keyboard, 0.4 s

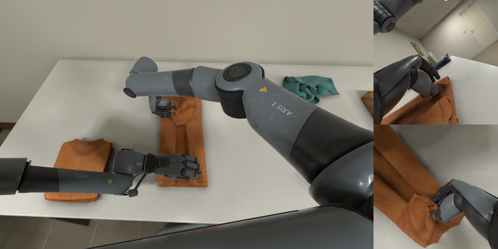R -62 605 478, 72 67 17, -65 74 -15, 19, tips 17 29 124, 25 64 124, 6 64 124, -14 65 121. L 19 606 199, 67 74 -3, -74 67 0, 15, tips 16 -31 124, 25 -62 125, 6 -63 125, -14 -63 121. Base. Head -9 56. Camera 1441, 0 83 56, 100 0 0

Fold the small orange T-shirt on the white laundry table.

R> a5 r1 z3 thumb 0 -1 -1 index 0 3 0 middle 0 1 0 L> a5 r1 w1 z3 thumb 0 3 1 index 0 -1 0 ring 0 -1 0
